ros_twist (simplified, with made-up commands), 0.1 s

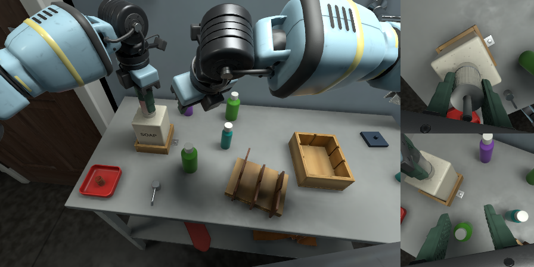R 535 -42 218, 46 18 -87, 39 -92 1, 46. L 616 77 164, 0 0 -100, -84 -54 0, 34. Base. Head -8 50. Camera 192 -10 523, 64 -9 -77, -14 -99 0

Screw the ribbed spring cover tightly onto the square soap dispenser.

right_twist: {linear: {x: 0.000, y: 0.000, z: 0.000}, angular: {x: 0.00, y: 0.00, z: 0.00}}
right_gripper: {position: 0.046}
left_twist: {linear: {x: 0.000, y: 0.000, z: 0.000}, angular: {x: 0.00, y: -0.04, z: -1.42}}
left_gripper: {position: 0.001}
cmd_vel: {linear: {x: 0.000, y: 0.000}, angular: {z: 0.00}}
head: {pan: 0.00, tilt: 0.00}
